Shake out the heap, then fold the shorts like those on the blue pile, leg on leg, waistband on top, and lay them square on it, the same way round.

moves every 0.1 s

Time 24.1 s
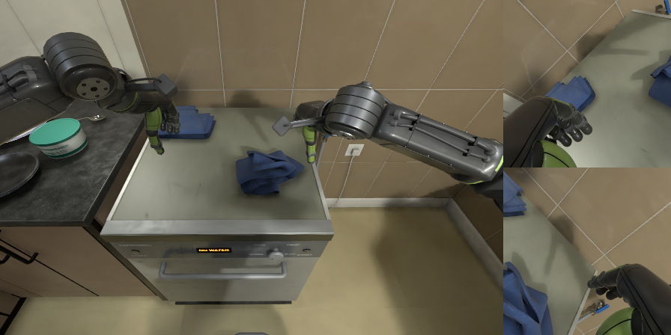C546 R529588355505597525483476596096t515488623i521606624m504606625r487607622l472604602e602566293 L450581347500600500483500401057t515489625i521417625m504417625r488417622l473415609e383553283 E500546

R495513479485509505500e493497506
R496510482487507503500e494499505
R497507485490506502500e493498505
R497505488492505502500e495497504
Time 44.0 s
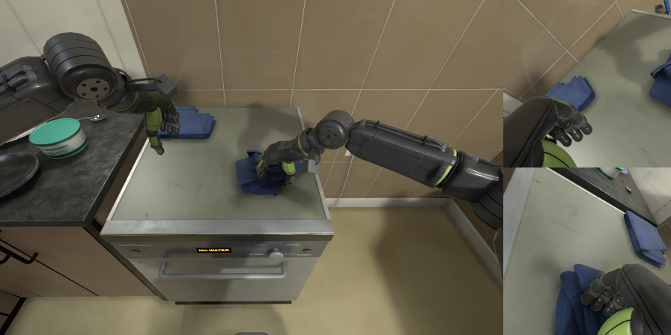C546 R513618349497600502409496542052t515513625i521580625m504580625r487581622l472583609e598571295 L450581347500600500483500401057t515489625i521417625m504417625r488417622l473415609e383553283 E500546

R500503500500480500500
R500503500500480499500
R500503500500481499500
R500505500500481499500
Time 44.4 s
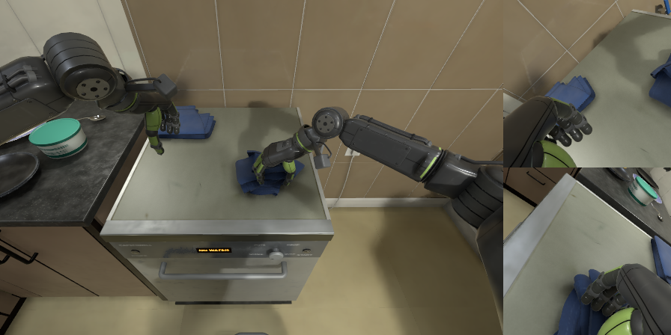C546 R513621350498600500401498511052t515513625i521580625m504580625r487581622l472583609e593573297 L450581347500600500483500401057t515489625i521417625m504417625r488417622l473415609e383553283 E500546

R500505500500482500500
R500506500500485500500
R500508499500490500500
R500511499500494499500
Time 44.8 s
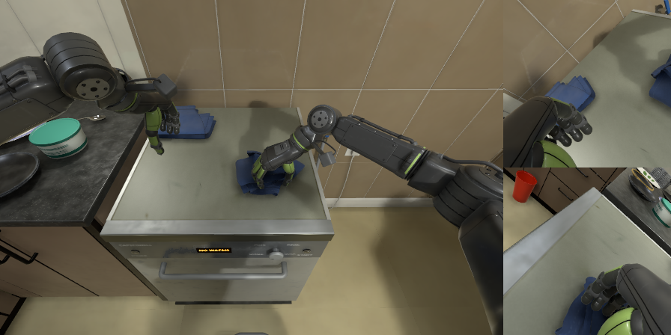C546 R513624350498600500400498492052t515513625i521580625m504580625r487581622l472583609e588576299 L450581347500600500483500401057t515489625i521417625m504417625r488417622l473415609e383553283 E500546

R501513499e495503502
R501513499500499500500e498502500
R501508499e498503500
hold
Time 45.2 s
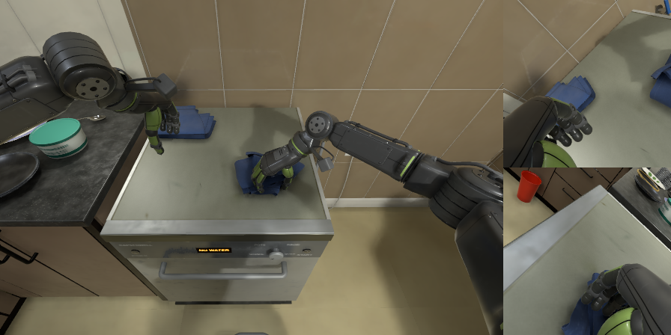C546 R513628350498600500401498490051t515513625i521580625m504580625r487581621l472583609e587577300 L450581347500600500483500401057t515489625i521417625m504417625r488417622l473415609e383553283 E500546

hold
hold
R501496498
R501491498
R501487498
